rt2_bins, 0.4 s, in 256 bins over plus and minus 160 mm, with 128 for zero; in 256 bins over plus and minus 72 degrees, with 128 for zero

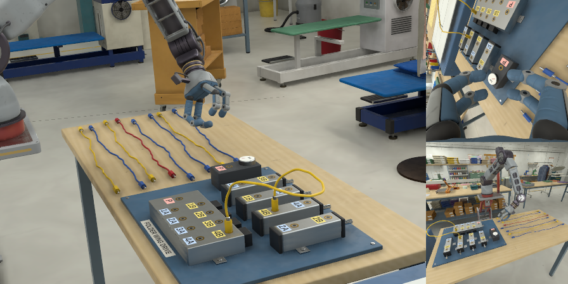R 727 -12 155, -1 -72 -70, -51 60 -61, 32, tips 18 -24 131, 18 24 130, -18 24 130, -18 -24 130. Base. Camera 151 -1615 661, 32 89 -31, 93 -36 -7

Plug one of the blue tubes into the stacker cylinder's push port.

0 162 160 100 133 161 157 190 128 128 128 128 128 128 128 128 128 128 128 128 128 128 128
